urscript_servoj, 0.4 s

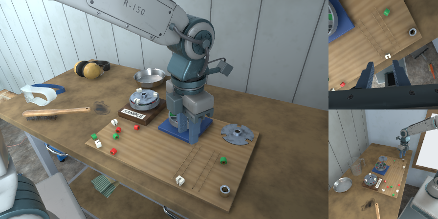R joints -2 4 -10 119 1 58 1, 434 -47 1023, -1 1 -100, -17 -99 -1, 36. Torso joints 474. Camera 157 -335 1371, 49 66 -57, 78 -63 -6
servoj([-0.0332, 0.0661, -0.1676, 2.0694, 0.0193, 1.0142, 0.0246])
rq_move(172)
set_torso([0.474])

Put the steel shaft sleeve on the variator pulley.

servoj([0.0945, 0.2518, -0.2359, 2.0565, 0.0749, 0.8461, -0.1402])
